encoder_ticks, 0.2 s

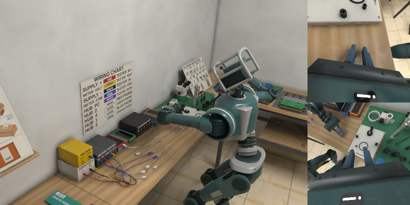R joints 116 119 -82 130 -64 82 -20, 292 -390 259, 54 39 -74, 59 -81 -1, 26. L joints 85 8 -106 85 -62 40 -49, 394 -151 30, -21 -63 -75, -95 31 1, 21. Torso joints 296. Base. Camera -373 1605 1087, 46 -78 -43, -85 -53 4
3363,3407,1115,3527,1323,2982,1823,26,3011,2142,839,3011,1348,2502,1486,21,296,0,0,2048

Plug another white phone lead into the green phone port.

3363,3408,1115,3528,1323,2981,1823,26,2994,2149,833,3007,1343,2495,1472,21,296,0,0,2048
